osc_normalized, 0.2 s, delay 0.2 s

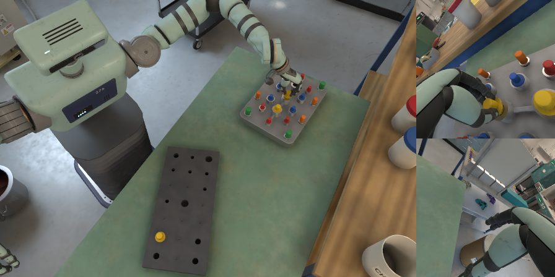R 508 -324 335, 0 0 -100, 98 -21 0, 81, tips 13 -10 103, 18 89 104, 3 90 105. L 540 557 83, 0 0 -100, -71 -70 0, 10, tips 12 -28 104, 20 -51 105, 5 -51 105. Base. Camera 845 -125 908, -37 35 -86, 68 74 1

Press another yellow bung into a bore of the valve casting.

[-0.002, -0.005, 0.000, 0.000, 0.000, 0.000, -1.00, 0.000, 0.000, 0.000, 0.000, 0.000, 0.000, 0.000, 0.000, 0.000, -0.002, -0.002, -0.040, 0.000, 0.000, 0.000, 1.00, 0.000, 0.000, 0.000, 0.000, 0.000, 0.000, 0.000, 0.000, 0.000, 0.000, 0.000, 0.000]
